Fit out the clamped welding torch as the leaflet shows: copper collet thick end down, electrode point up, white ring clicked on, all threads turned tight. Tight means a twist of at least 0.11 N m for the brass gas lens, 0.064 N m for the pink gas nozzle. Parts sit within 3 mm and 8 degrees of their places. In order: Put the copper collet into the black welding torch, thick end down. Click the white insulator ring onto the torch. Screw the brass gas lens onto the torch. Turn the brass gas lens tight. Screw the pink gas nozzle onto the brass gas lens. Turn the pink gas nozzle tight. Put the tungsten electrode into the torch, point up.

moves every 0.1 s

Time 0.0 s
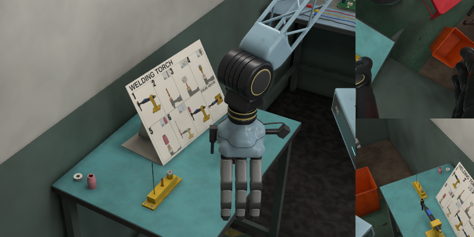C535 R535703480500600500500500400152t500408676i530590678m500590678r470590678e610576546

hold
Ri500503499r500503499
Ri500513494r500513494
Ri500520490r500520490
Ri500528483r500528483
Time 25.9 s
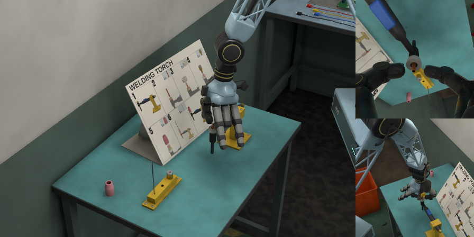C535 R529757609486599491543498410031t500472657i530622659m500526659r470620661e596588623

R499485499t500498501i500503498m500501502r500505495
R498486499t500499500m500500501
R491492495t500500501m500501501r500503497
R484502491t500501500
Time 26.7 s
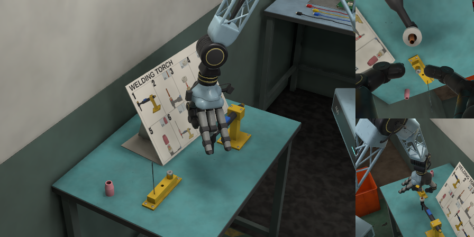C535 R518757602489599492544497410031t500472658i530625657m500526660r470618663e585593620

R466534476502496493500
R467533476503496493500r500503497
R469529477502497495500r500503497
R472524480502498497500
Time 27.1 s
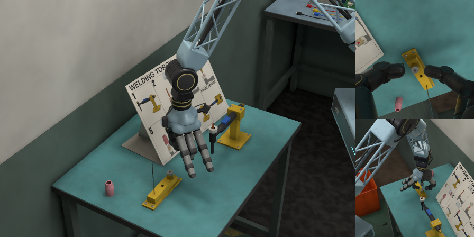C535 R502773590501600495549495413031t500472658i530625657m500526660r470621661e564608615

R479518485r500505496
R485514488
R490510493
R495505497r500501499
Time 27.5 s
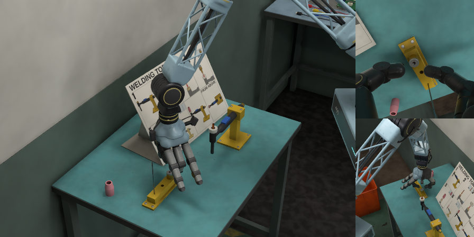C535 R495779585502600496549495413031t500472658i530625657m500526660r470624657e556616611

R498502498
hold
hold
hold
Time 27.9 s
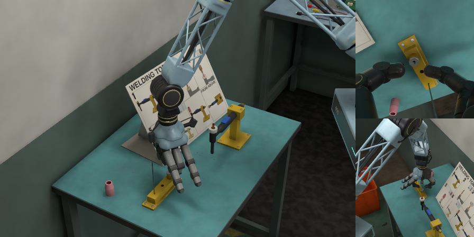C535 R494780585502600496550495413031t500472658i530625657m500526660r470625657e555616611

R501503500
R502507499
R501511499
R500512500
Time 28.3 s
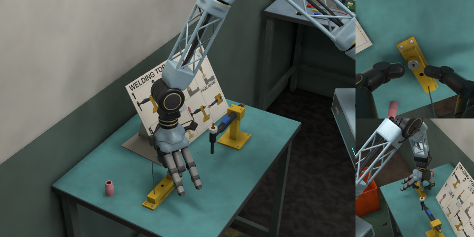C535 R494783584502600496550495413031t500472658i530625657m500526660r470625657e554618611

R500512500
R500511500
R500508500
R500505500
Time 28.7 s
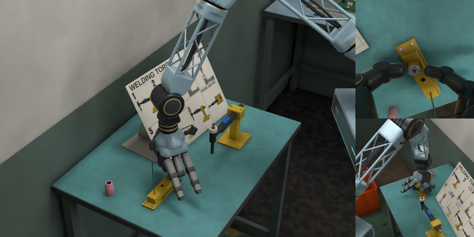C535 R494788585502600496549495413031t500472658i530625657m500526660r470625657e551621610

hold
R501501500
hold
R500500500
Rt500502500m500498500
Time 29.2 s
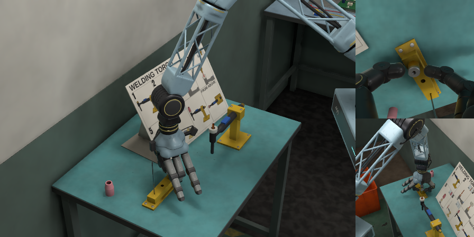C535 R494788585502600496549495413031t500472658i530625657m500526660r470625657e551621610

R500500499500499500500t500505500m500495500
hold
Rt500504500m500495500
Rt500503500m500495500
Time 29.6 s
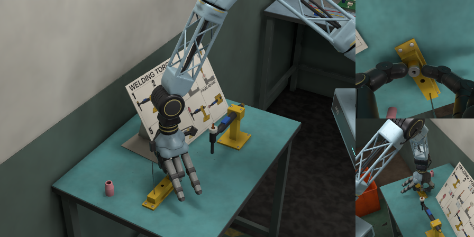C535 R494788584502600496550495414021t500476658i530625657m500520660r470625657e551621610

Rt500503500m500495500
Rt500498500m500495500
Rt500500499m500498499
R500499500t500502498i500498502m500495497r500497503
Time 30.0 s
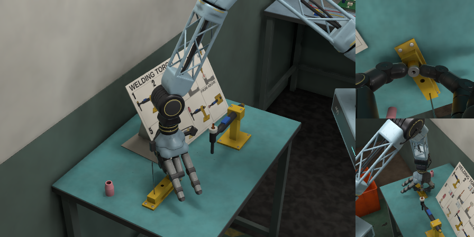C535 R494788584502600496550495414018t500476658i530625657m500517660r470625657e551621610

R500495500t500505497i500493506m500493495r500493506
R500488500500501500500t500506498i500491508m500492496r500493506
R500476500t500507498i500491507m500492497r500492506
R501464501500500500500t500506498i500492506r500492506
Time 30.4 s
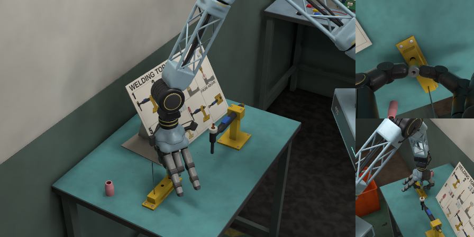C535 R494781584502600496550496413015t500478657i530614666m500516659r470616664e554617610

R505453504500496499500t500506498i500493505m500491496r500492506
R510446506500490499500i500497502r500492505
R515444510500482499500r500492505
R519447513500476499500i500501499r500492505
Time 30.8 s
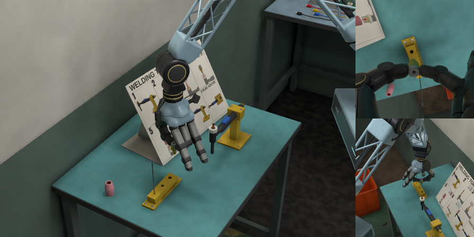C535 R499758587502600497566496425015t500478657i530606672m500517660r470607670e568604614

R523452516499471499500r500492505
R525457517499467499500
R529464520500468499500
R531471522500471499500
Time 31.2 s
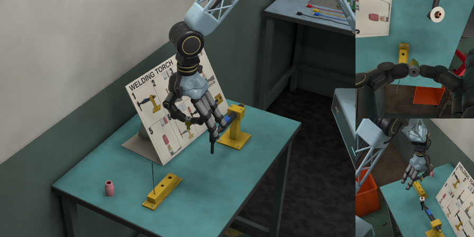C535 R511741595504600498592496462015t500478657i530603673m500517660r470600675e587593621

R533483523500476499500
R534495524500481499500
R530507521499487499500
R524513518499492499500
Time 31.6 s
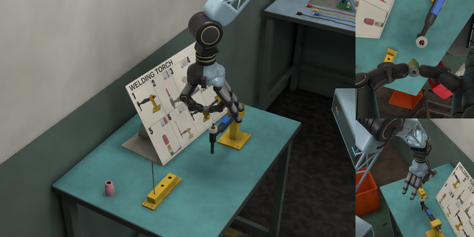C535 R524740605504600499599496487015t500478657i530603674m500517660r470600675e600588626

R517516514500496499500
R512514510
R509511506500499500500
R506507503
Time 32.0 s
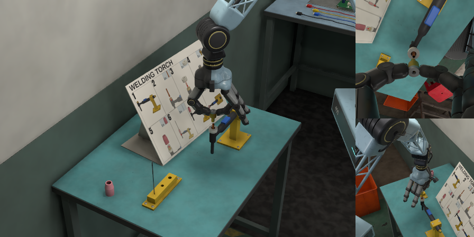C535 R529745609504600499599495490015t500478657i530603674m500517660r470600675e601589629

hold
hold
R500500501
R500500501
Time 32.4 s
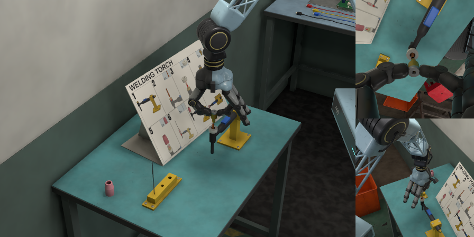C535 R530746609505600499599495490015t500478657i530603674m500517660r470600675e600590630

hold
hold
R500501500
R500503501
R499505500
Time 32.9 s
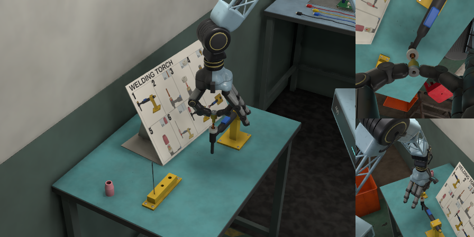C535 R530747609505600499599495490015t500478657i530603674m500517660r470600675e600590630

R499505500
R500505500
R500505500
R500505499
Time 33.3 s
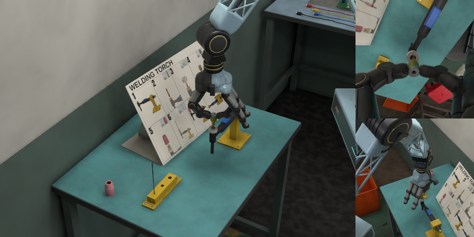C535 R529749609505600499599495490015t500478657i530603674m500517660r470600675e598591631

R500505499
R501506500
R500506500
R500505500
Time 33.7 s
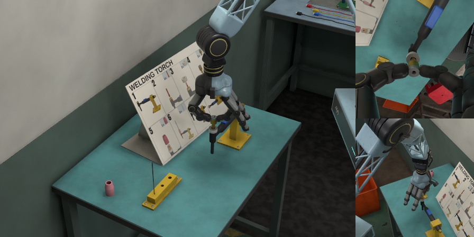C535 R529751609505600499599495490015t500478657i530603674m500517660r470600675e596593631

R500505500
R500505500
R500504500
R500504500
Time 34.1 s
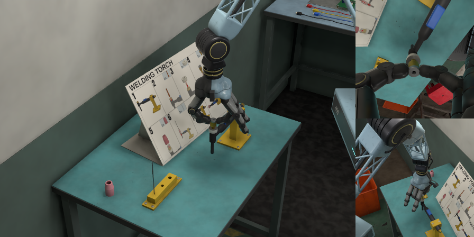C535 R529754609505600499599495490015t500478657i530603674m500517660r470600675e595594632

R500503500
R500502500
R500502500
hold
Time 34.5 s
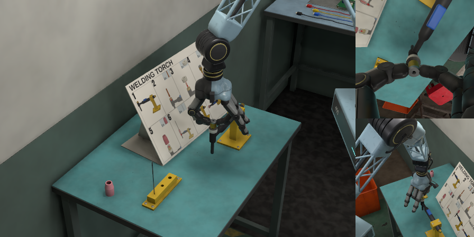C535 R529755609505600499599495490015t500478657i530603674m500517660r470600675e594594632

R500500500
hold
hold
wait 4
R500499499501503501500t500507497m500487493
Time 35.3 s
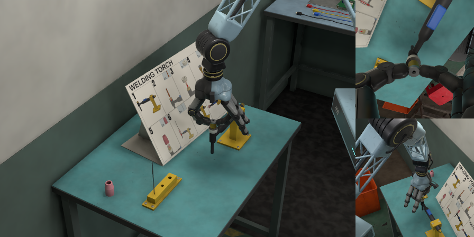C535 R529755609505600499599495490015t500478657i530603674m500517660r470600675e594594632

R500499499501506502500
R500500499501510502500t500508497m500486493
R500500500501514502500
R500499500501517502500
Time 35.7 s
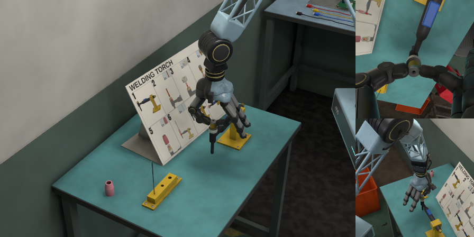C535 R529755609501600500596499472014t500478658i530603674m500516660r470600675e594592628

R500499499501521502500
R500500499501532501500
R500500500501544501500
R500500499500550500500
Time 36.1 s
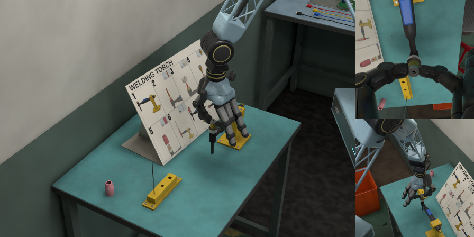C535 R529755609500600501568501427014t500478658i530603674m500516659r470600675e592589620

R500499499500552500500m500488494
R500500500500553500500
R499500500501553500500
R499500500501553500500
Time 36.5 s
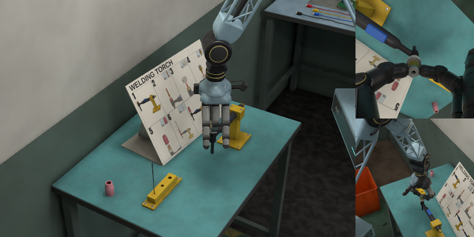C535 R529755609500600501494501400014t500478658i530603674m500516660r470600675e589587610

R500500500500553501500
R500500500500552501500
R500500500500552500500
R500500500500553500500
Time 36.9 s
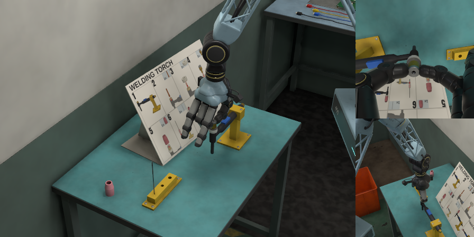C535 R529755609500600500424500435014t500478658i530603674m500516660r470600675e587586601

R500500501500553500500
R500500501500552500500
R500500500500552500500
R501500500500553500500
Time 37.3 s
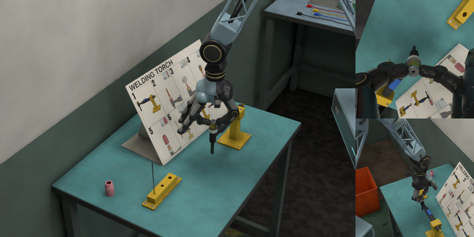C535 R529755609500600500400500509014t500478658i530603674m500516660r470600675e584586592

R501500500500553500500
R501500500501553500500
R501500500501552500500
R501500500500552500500
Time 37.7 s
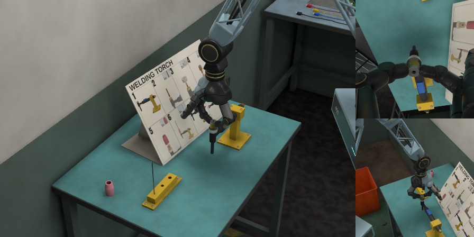C535 R529755609500600501438500578014t500479658i530603674m500516660r470600675e581586582

R501500500500553501500
R501500500500553501500
R501500499500553500500
R501500499500552500500
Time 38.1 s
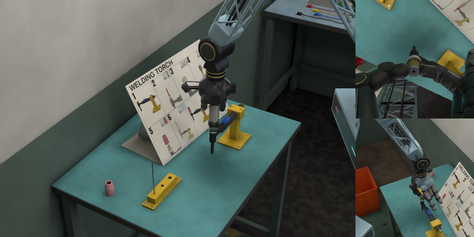C535 R529755610500600500514500599014t500479658i530603674m500516660r470600675e578588573

R501500499501552500500
R501500499501552500500
R501500499500551500500
R501500499500550500500
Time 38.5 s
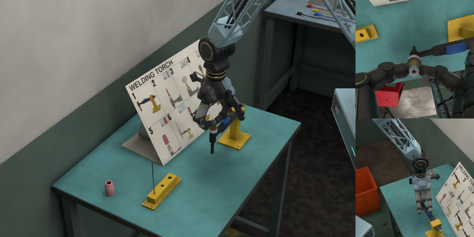C535 R529755609500600500580500560014t500479658i530603674m500516660r470600675e575591562

R501500499500550500500t500507496m500488494
R501500499501549500500
R501500499501548500500m500489495
R500500499500545501500
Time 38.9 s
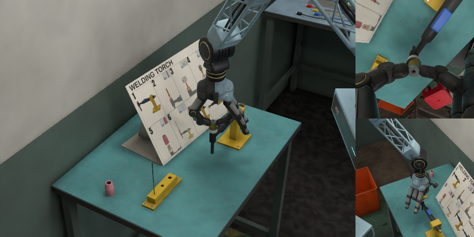C535 R529755609500600501600500499014t500478658i530603674m500516660r470600675e572596551

R500500499500539501500
R500500499500531500500
R500500499500521500500e495509484
R501500499500512500500
